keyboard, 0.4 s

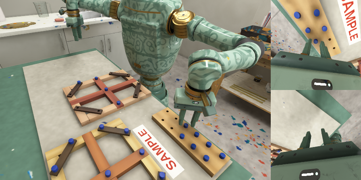R -339 314 940, -1 100 0, 18 0 98, 36. L 179 400 358, 0 100 0, -98 0 18, 29. Base. Camera 454, 1 60 80, 100 -1 0

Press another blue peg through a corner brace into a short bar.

L> f9
